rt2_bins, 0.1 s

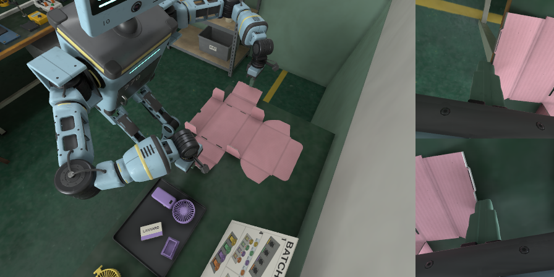R 504 -176 827, 0 9 -100, 1 -100 -9, 0. L 501 368 826, 1 -9 -100, 0 -100 9, 0. Base. Camera 723 -425 1596, -26 44 -86, 84 55 2

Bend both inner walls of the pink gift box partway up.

0 128 136 133 142 128 128 254 128 120 134 114 128 128 255 128 128 128
